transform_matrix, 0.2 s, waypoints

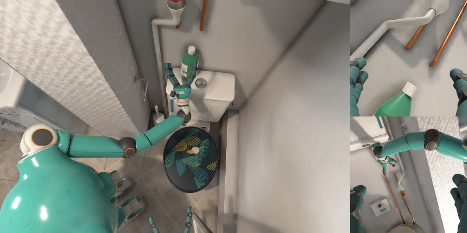R 286 -242 975, 41 91 -6, -88 41 25, 126, tips 0 -75 146, 12 74 147, -12 74 147. L 699 215 1005, 46 68 57, 47 -73 50, 126, tips 0 73 146, 12 -71 147, -12 -71 147. Camera 355 -184 1823, 20 26 -94, 79 -62 0
right matrix: -0.253 -0.876 0.410 0.286 0.049 0.412 0.910 -0.242 -0.966 0.250 -0.061 0.975; gripper: 0.126; thumb: 0.000 -0.075 0.146; index: 0.012 0.074 0.147; middle: -0.012 0.074 0.147
left matrix: -0.754 0.470 0.459 0.699 -0.037 -0.728 0.685 0.215 0.656 0.500 0.566 1.005; gripper: 0.126; thumb: 0.000 0.073 0.146; index: 0.012 -0.071 0.147; middle: -0.012 -0.071 0.147

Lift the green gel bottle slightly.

right matrix: -0.699 -0.447 0.559 0.327 0.458 0.320 0.829 -0.217 -0.550 0.835 -0.019 0.927
left matrix: -0.623 -0.002 0.782 0.713 0.260 -0.944 0.205 0.213 0.738 0.331 0.588 0.986; thumb: 0.000 0.073 0.145; index: 0.012 -0.072 0.147; middle: -0.012 -0.072 0.147
